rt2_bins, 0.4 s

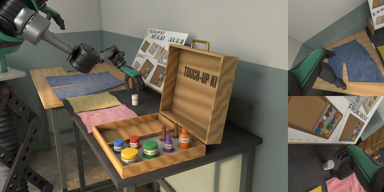R 556 -278 85, 0 0 -100, 45 -89 0, 45, tips 15 17 124, 21 77 125, 4 77 125, -12 77 122, -28 79 109. L 479 287 383, 0 0 -100, -100 1 0, 96, tips 15 12 123, 21 -106 124, 4 -106 125, -13 -107 122, -28 -104 102. Base. Camera -451 -1261 509, 70 64 -31, 66 -75 -3

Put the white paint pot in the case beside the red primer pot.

0 128 128 119 128 128 128 125 128 126 128 128 129 128 128 129 128 128 130 128 128 130 128 128 128 128 128 128 128 0 128 128 128 128 128 128 128 128 128 128 128 128 128 128 128 128 128 128
